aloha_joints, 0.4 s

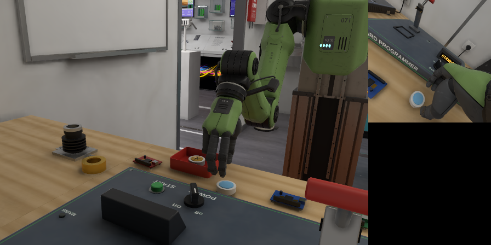R joints 31 -1 100 -94 -2, 607 -145 914, 0 0 -100, 100 3 0, 47, tips 15 16 124, 24 78 126, 6 78 126, -10 40 66. Torso joints 680. Camera 1162 63 1185, -84 -46 -30, -49 87 2
[0.536, -0.020, 1.744, -1.636, -0.029, 0.49, 0.015, 0.016, 0.124, 0.024, 0.078, 0.126, 0.006, 0.078, 0.126, -0.010, 0.040, 0.066, 0.680]

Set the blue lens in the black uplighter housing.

[0.494, -0.039, 1.678, -1.530, -0.058, 0.65, 0.015, 0.008, 0.124, 0.023, 0.085, 0.126, 0.006, 0.086, 0.126, -0.010, 0.040, 0.065, 0.680]
